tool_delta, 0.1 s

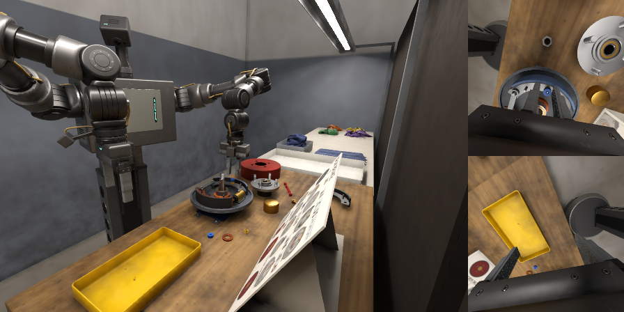R -285 234 508, 0 100 0, -72 0 70, 110. L 2 308 844, -5 100 2, 92 5 -39, 24. Base. Camera 425, 0 27 96, 100 -2 0

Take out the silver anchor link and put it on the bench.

R500500500500500500500 L460463501497500509500 B500500500
